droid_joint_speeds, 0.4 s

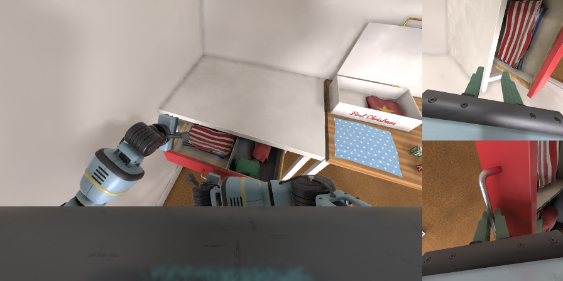R joints 61 6 -101 81 8 -86 26, 412 -21 34, 57 -22 -79, 74 -28 61, 10. L joints 39 24 -35 112 15 -67 -67, 542 121 250, 71 -28 -64, -60 24 -77, 34. Torso joints 469. Base. Head 0 55. Camera 142 0 737, 58 0 -82, 0 -100 0

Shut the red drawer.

[0.13, 0.00, 0.00, -0.28, 0.04, 0.24, -0.08, 0.93, 0.00, 0.00, 0.00, 0.00, 0.00, 0.00, 0.00, 0.69, -0.001, 0.000, 0.000, 0.000, 0.00, 0.00]
